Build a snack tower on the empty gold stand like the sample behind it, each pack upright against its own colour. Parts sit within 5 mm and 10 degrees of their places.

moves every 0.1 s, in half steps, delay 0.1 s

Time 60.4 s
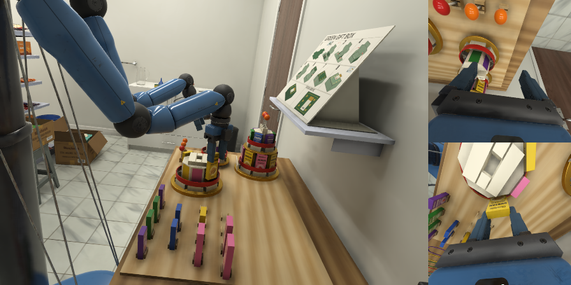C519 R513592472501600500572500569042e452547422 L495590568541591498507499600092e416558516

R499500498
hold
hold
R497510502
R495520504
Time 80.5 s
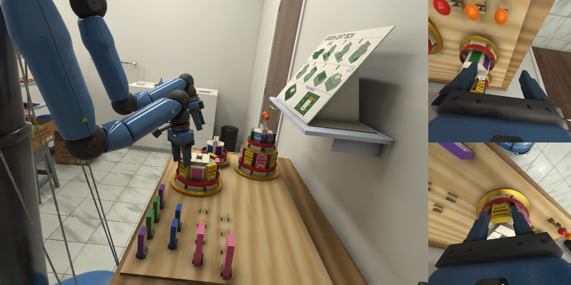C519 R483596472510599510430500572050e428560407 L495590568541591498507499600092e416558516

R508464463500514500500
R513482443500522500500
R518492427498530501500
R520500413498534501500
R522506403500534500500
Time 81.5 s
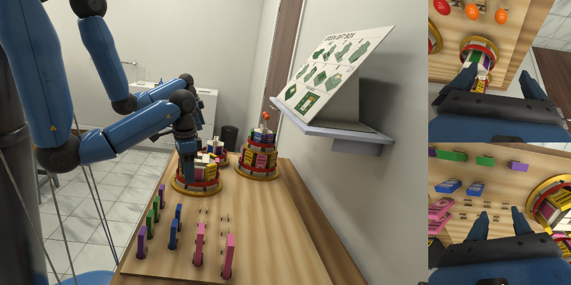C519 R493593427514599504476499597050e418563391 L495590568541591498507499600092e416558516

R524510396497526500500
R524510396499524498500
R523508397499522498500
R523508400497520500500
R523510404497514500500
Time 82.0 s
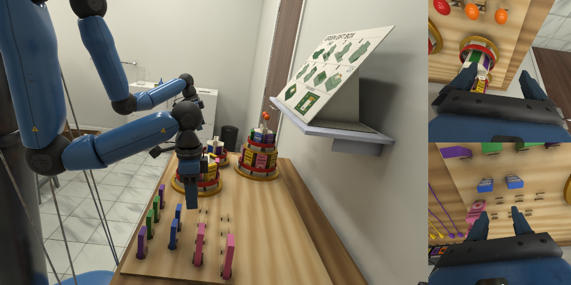C519 R499596399514599501498500600050e416564389 L495590568541591498507499600092e416558516

R520508420499508498500
R513504446
R508502471
hold
R502498499498500501500
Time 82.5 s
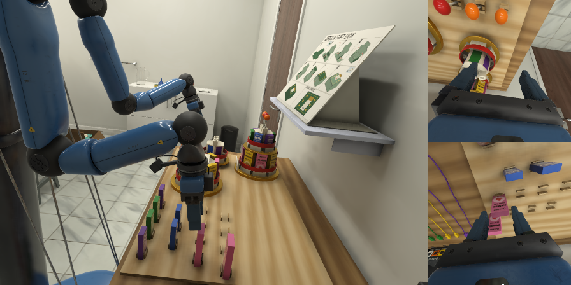C519 R502597386514599500502500600050e417564388 L495590568541591498507499600092e416558516

hold
hold
hold
R500510500
R500522500500498500500
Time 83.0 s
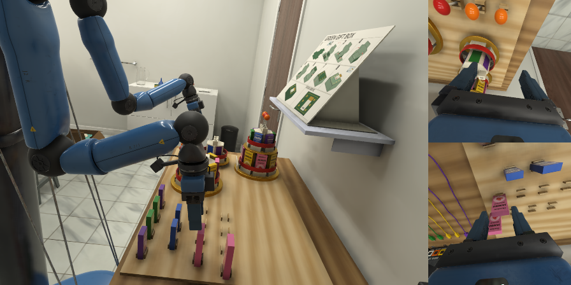C519 R502597386514599499502500600050e418563388 L495590568541591498507499600092e416558516

R500534500
R500540500500500500497
R500534500
R500522500
R500512500
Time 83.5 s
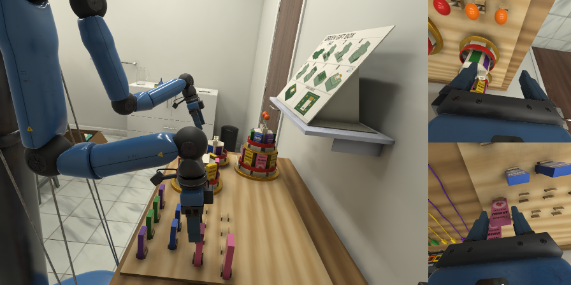C519 R502606386514599499501500600047e416564388 L495590568541591498507499600092e416558516

R499504498500500500497
hold
R500498500500500500497
hold
hold
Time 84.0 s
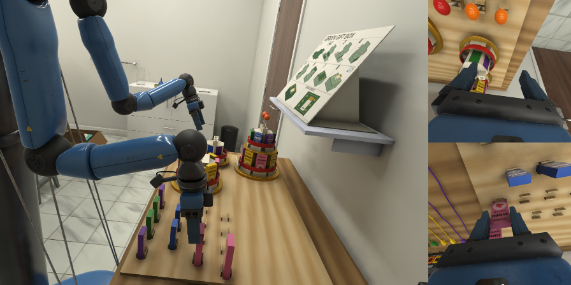C519 R502607386514599499501500600043e416564388 L495590568541591498507499600092e416558516

R500486500500500500497
R498470501
R497456510500494500500
R499454521500488500500
R499464531500478500500
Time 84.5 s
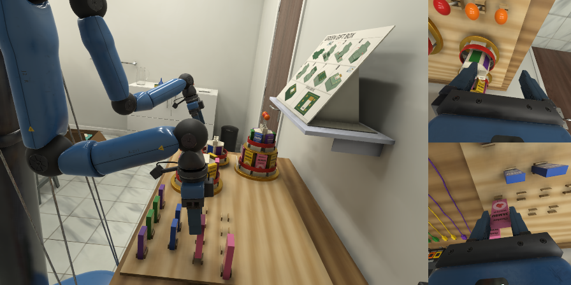C519 R502600387514599500498500600042e417564388 L495590568541591498507499600092e416558516

R498478540500470500500
R498486542500464500500
R497490541500462500500
R497492544500464500500
R496494547500464500500
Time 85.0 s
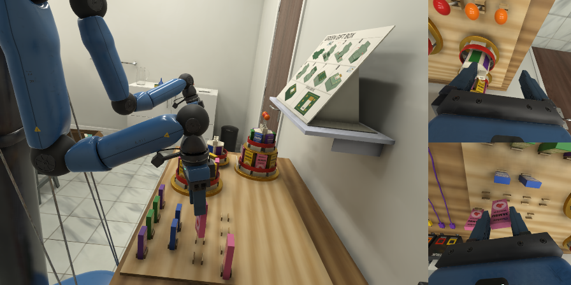C519 R502595398513599504468501595042e419563389 L495590568541591498507499600092e416558516

R496494549501462502500
R497496551501462502500
R497494554502464499500
R497494557502464499500
R497494557500464500500
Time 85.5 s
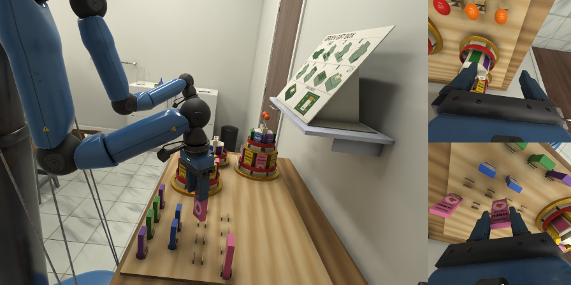C519 R501593414511599509434501575042e422563391 L495590568541591498507499600092e416558516

R496494559500464500500
R495494561501464502500
R495496561501462502500
R496496562500462500500
R496494565500464500500
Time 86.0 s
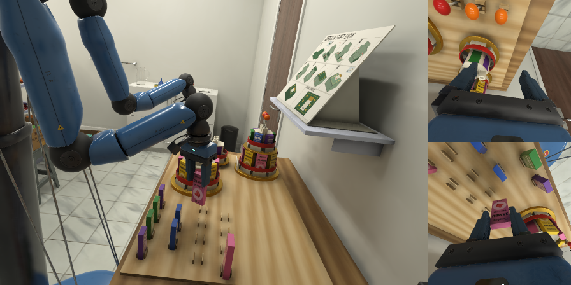C519 R500592431507599512412500547042e427562395 L495590568541591498507499600092e416558516

R495494568502464499500
R495496568503464500500
R494496569501464502500
R493498572500464500500
R495500581500468500500
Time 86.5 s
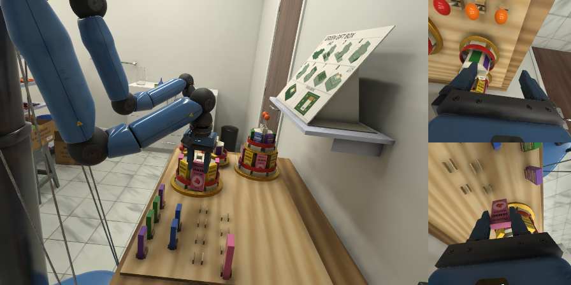C519 R498591449502599513402500517042e432561400 L495590568541591498507499600092e416558516

R495502586500476500500
R495502568502486499500
R497504544502494499500
R498502520
hold
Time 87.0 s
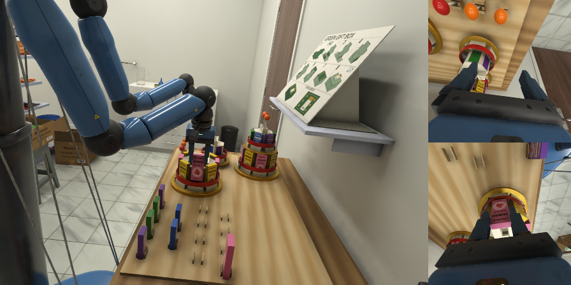C519 R497592466500599513400500501042e438557410 L495590568541591498507499600092e416558516

hold
hold
hold
hold
R500510503
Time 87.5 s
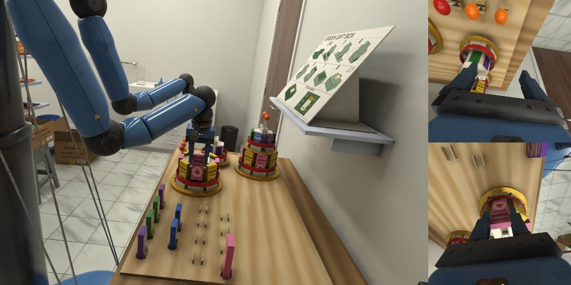C519 R497592466501599514400500502042e438557410 L495590568541591498507499600092e416558516

R501520504
R500526503
R500528500
R500530500
R500530500
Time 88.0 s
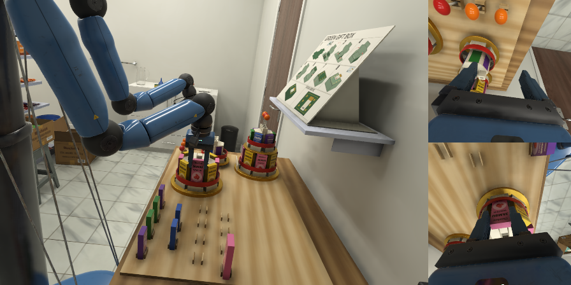C519 R498599467500599514400500502042e437558409 L495590568541591498507499600092e416558516

R499524498
R499518498
R500510500
hold
hold
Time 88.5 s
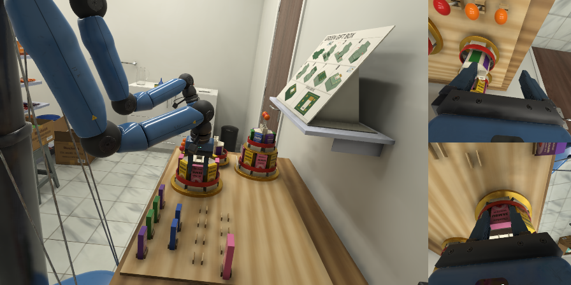C519 R497604467501599514400500502042e436558408 L495590568541591498507499600092e416558516

R500500500500500500508
hold
hold
hold
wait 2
R499492498
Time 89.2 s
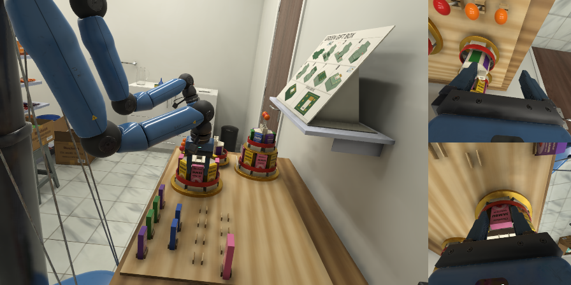C519 R498604467500599514400500502050e436558408 L495590568541591498507499600092e416558516

R499478498
R500460500
R502446496500502500500
R504448486500508500500
R507466474500516503500
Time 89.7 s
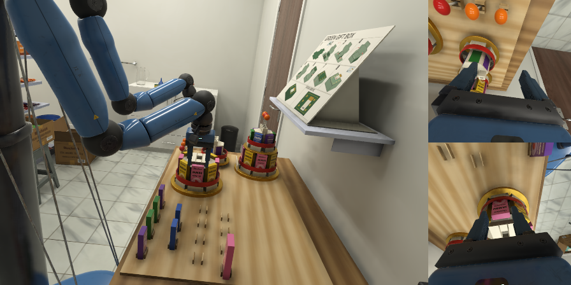C519 R498594466501599514400500503050e437558409 L495590568541591498507499600092e416558516

R508484465498524504500
R510494461497532502500
R512498460497536502500
R510500458497536502500
R511502456497536502500
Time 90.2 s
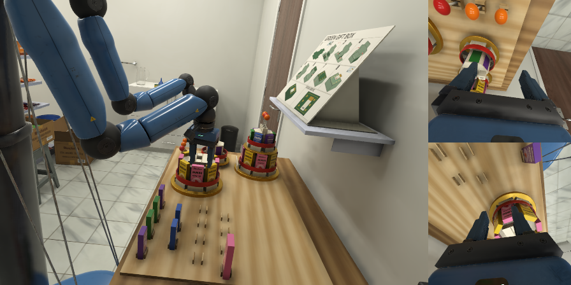C519 R501591455502599511406498533050e437559405 L495590568541591498507499600092e416558516

R513502452497536502500
R514502448497536502500
R513504443497536502500
R513506443497536502500
R515504442498536501500
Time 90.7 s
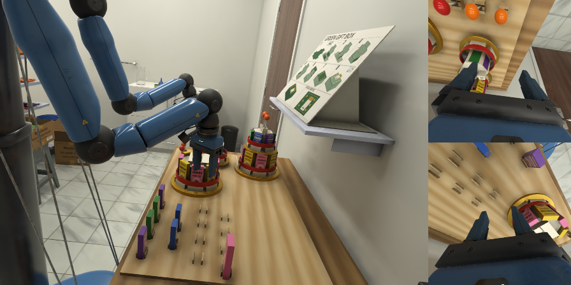C519 R504592442503600508421497561050e436560402 L495590568541591498507499600092e416558516

R516504436497536502500
R516506433497536502500
R516506433497536502500
R518506432497536502500
R519506428497536502500
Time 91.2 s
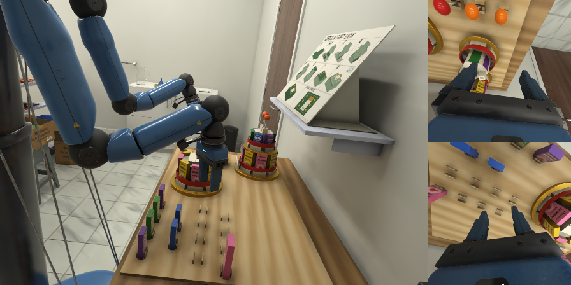C519 R508593424503600505447497585050e435560397 L495590568541591498507499600092e416558516

R518506427497536502500
R518506427497536502500
R520506425497536502500
R520506420497536502500
R522506416497536502500
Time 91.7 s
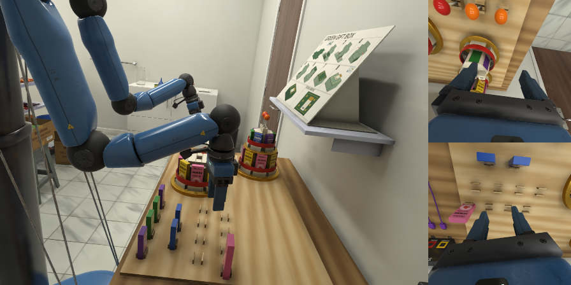C519 R514595403501600502479498598050e437560392 L495590568541591498507499600092e416558516

R521508411496532501500
R522508408496524501500
R520506423498514501500
R514502448
R508502471
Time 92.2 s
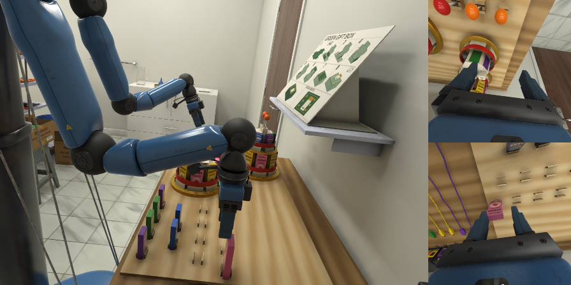C519 R519597381500600501502499600050e442559387 L495590568541591498507499600092e416558516

hold
hold
hold
hold
R500500500500502500500
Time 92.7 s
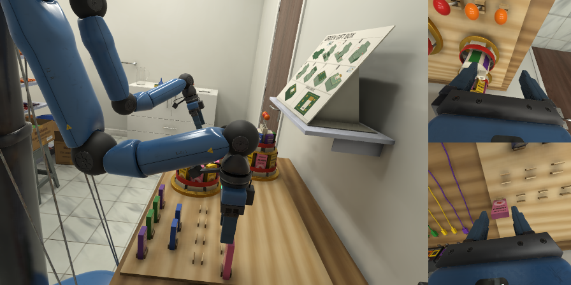C519 R520597378500600500502500600050e443558386 L495590568541591498507499600092e416558516

hold
hold
R500508500
R499518498
R499530498
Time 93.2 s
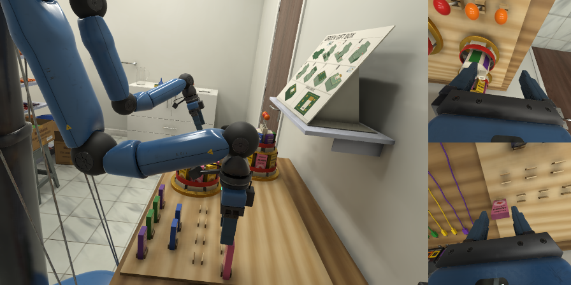C519 R520600378500600500502500600050e442559386 L495590568541591498507499600092e416558516

R502538499500502500497
R500532500
R500522500
R500510500
R500502500500498500497
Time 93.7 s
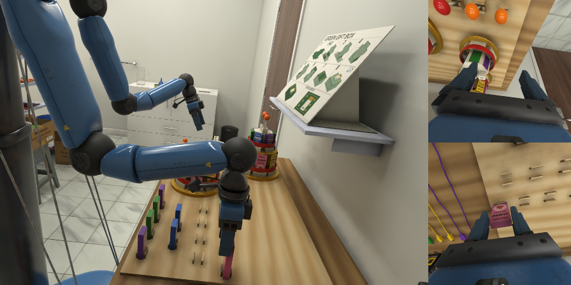C519 R520607378500600500503500600047e441559386 L495590568541591498507499600092e416558516

hold
R499500498500500500497
hold
R500500500500500500497
R500496500
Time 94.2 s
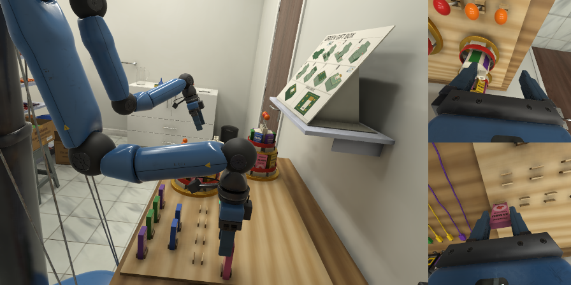C519 R520607378500600500503500600043e441559386 L495590568541591498507499600092e416558516

R500484500
R500468503
R497452515499504498497
R494444531499508496500
R491448559501516489500
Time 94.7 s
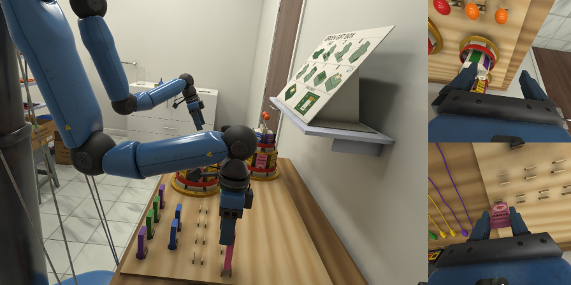C519 R520599380501600500505500600042e442559386 L495590568541591498507499600092e416558516

R488456584503524485500
R485464594504530486500
R487468595507534489500
R486472598511536491500
R484472602512536493500
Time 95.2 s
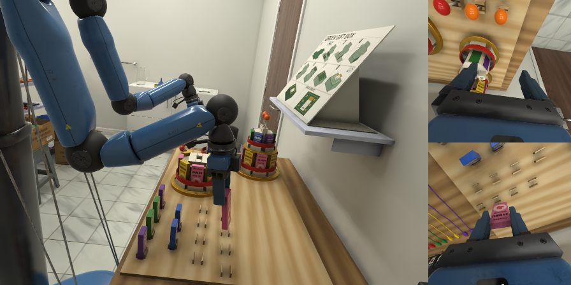C519 R516588404513599501530495595042e436560391 L495590568541591498507499600092e416558516

R483472603513534494500
R482472606515532496500
R482474609514532499500
R482474609514532499500
R482472606514532502500
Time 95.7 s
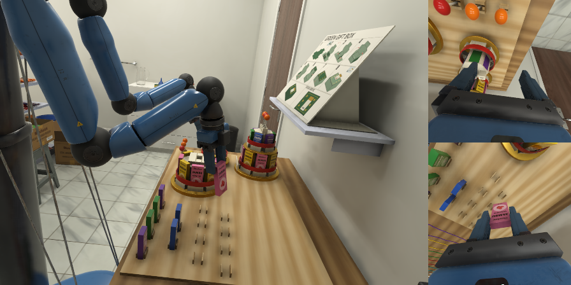C519 R512580433519598508558482579042e436560398 L495590568541591498507499600092e416558516

R481472605514532504500
R482474606514532504500
R482474606512532506500
R480474606512532508500
R480474606512532508500
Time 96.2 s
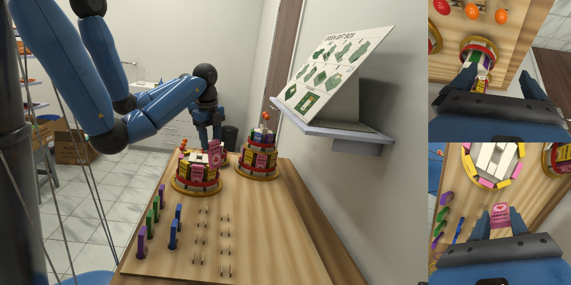C519 R506573465518597514582478553042e442555413 L495590568541591498507499600092e416558516

R480476606510534510500
R480478603509536511500
R481480595506536511500
R482484589503534510500
R482496583500534513500
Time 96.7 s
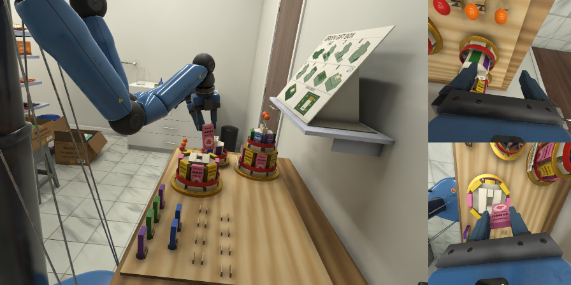C519 R501567493513598514596484521042e447546430 L495590568541591498507499600092e416558516

R484512577496532514500
R487540564490526516500
R490566549484520515500
R495584529488512510500
R500590513492506506500
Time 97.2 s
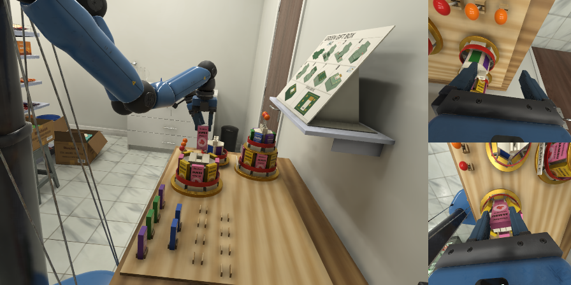C519 R498580509502600502600498500042e451534443 L495590568541591498507499600092e416558516

R500574500497504505500
R500546497
R500522497
R500506497
hold
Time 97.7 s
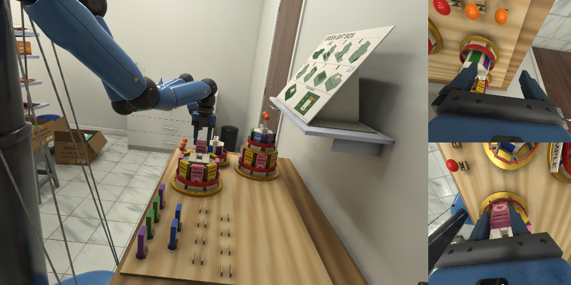C519 R498592509500600501600500498042e452533444 L495590568541591498507499600092e416558516

hold
hold
R500508497499500498500
R501520494
R499528496
R499530498
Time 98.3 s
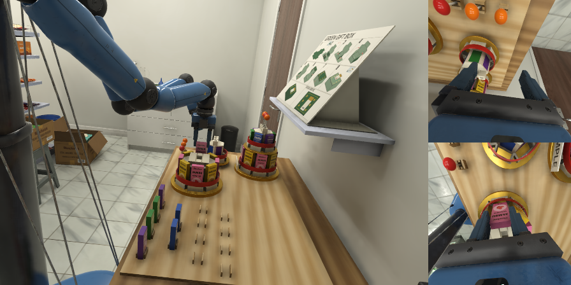C519 R498594509500600500600500498042e452534443 L495590568541591498507499600092e416558516

R500530500
R500530500
R500524500
R500516500
hold
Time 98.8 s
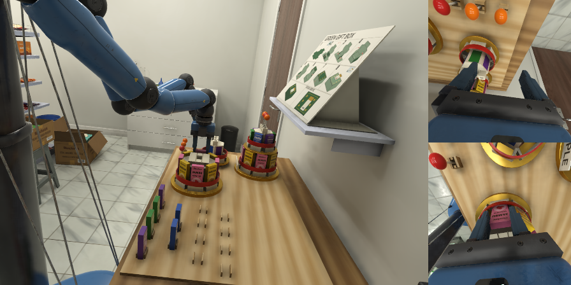C519 R498602508500600500600500498042e452533444 L495590568541591498507499600092e416558516

R499502498
hold
hold
R500500500498500501508
hold
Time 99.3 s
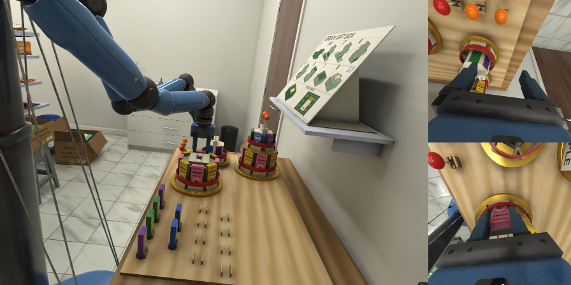C519 R498603508500600500600500498042e452532444 L495590568541591498507499600092e416558516

R500500500500500500500
hold
R499496498
R499482498
R499468498500500500497 L502498499
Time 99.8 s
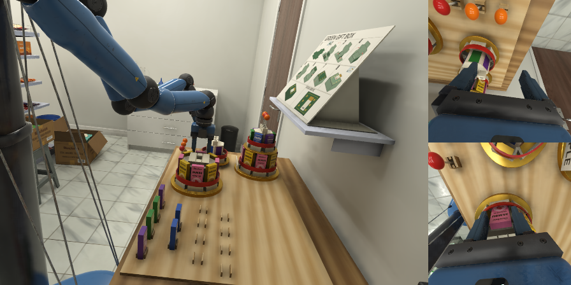C519 R498603508500600500600500498050e452533444 L495590568541591498507499600092e416558516

R498452494500498500500 L510498490
R495444484500494500500 L522500477
R490456462500484500500 L542500456
R485476443498474501497 L558498438
R483492434498466501500 L565498430
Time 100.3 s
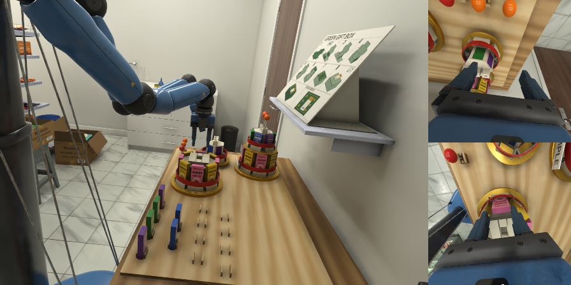C519 R496591503501600500600499507044e448541437 L502590561541591498507500600092e419558514

R483498431500462500500 L563498434
R482504430500462500500 L548500451
R481506428498462501500 L529500469
R478508425500462500500 L513498487
R478508421502462499500
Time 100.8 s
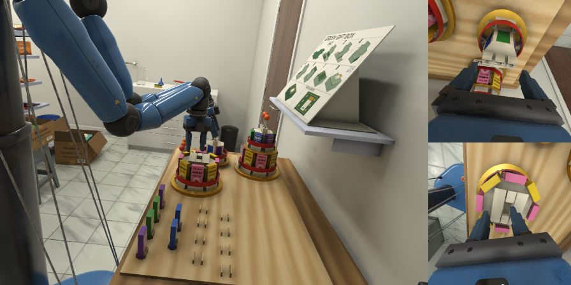C519 R492591483500600501591499542044e440553422 L515590547541591498507499600092e424557511

R478510418500462497500
R479510417500462497500
R480510414500462497500 L499500498
R480512414500462497500
R479514417499462498500
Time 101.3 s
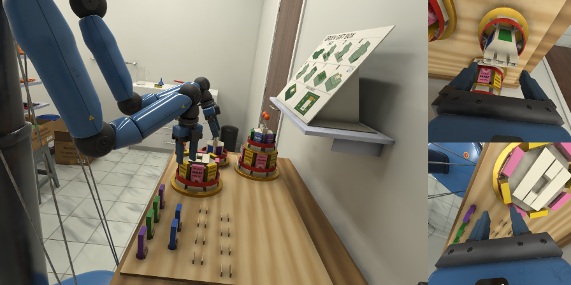C519 R485594460503600503570496571044e428561404 L515590547541591498507500600092e423557511

R481514418497462500500
R481514418497462500500
R481514418497462500500
R482514420496462501500
R482514420496462501500
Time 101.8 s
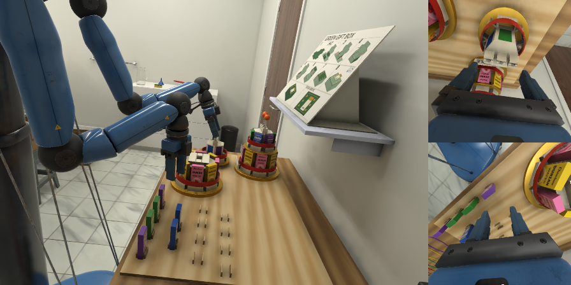C519 R480598437502600503539497592044e416564391 L515590547541591498507500600092e423557511

R482514420496462501500
R481516415497462502500
R479518409497468502500
R479518409498476501500
R484512428497486500500
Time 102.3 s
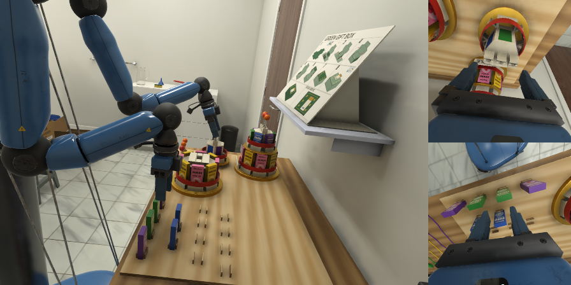C519 R474602414500600501507499600044e401563384 L515590547541591498507500600092e423557511

R491508453497494500500
R497504480
hold
hold
hold
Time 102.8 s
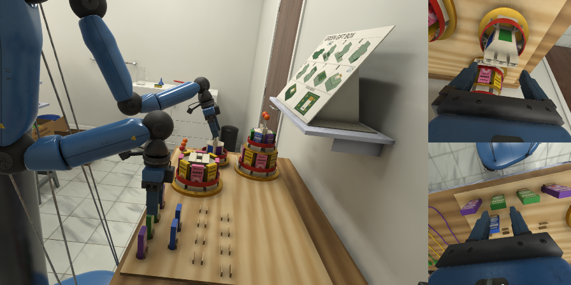C519 R472604405500600500503500600044e397562384 L515590547541591498507500600092e423557511

L500508500
L500518500
L498532501
L500538500500500500492
L500534500
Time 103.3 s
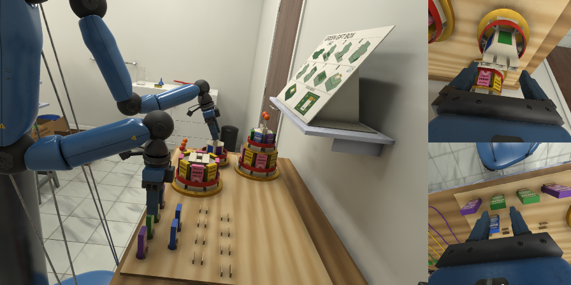C519 R472604405500600500503500600044e398562384 L515595547541591498507500600092e422557511

L500522500
L500510500
L500502500500500500492
hold
L500498500500500500492
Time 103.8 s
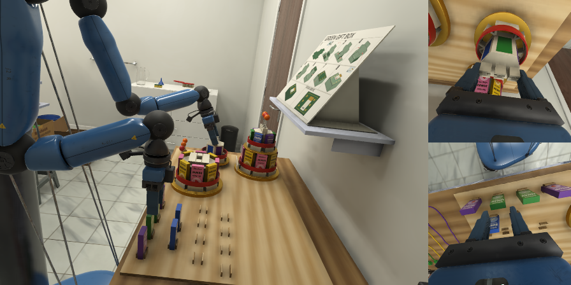C519 R473604405500600500503500600044e398562384 L515600547541591497507500600079e422558510

hold
hold
hold
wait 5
L499484498
L499468498
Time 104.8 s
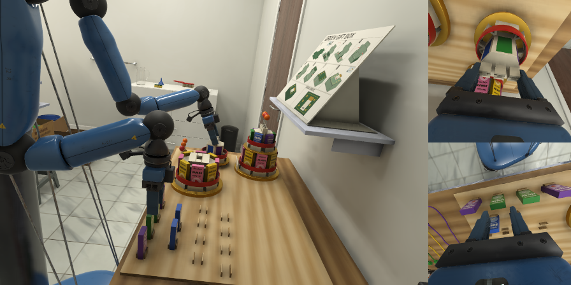C519 R473604406500600500503500600044e398562384 L515598547541591497507500600079e422558510

L498448494
L495432484
L490424465
L485422446500498500500
L480428434
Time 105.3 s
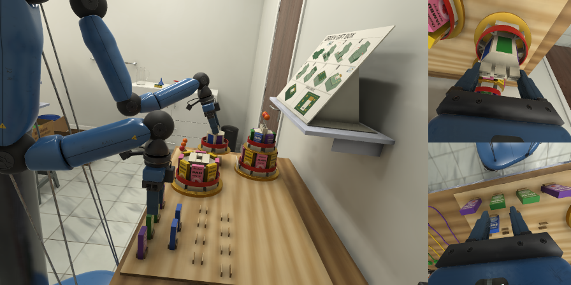C519 R473604406500600500503500600044e398562384 L513583542541591498507500600079e423557510

L480436427500498500500
L478448418
L477460411500498500500
L475472405498498501500
L474482403498496501500
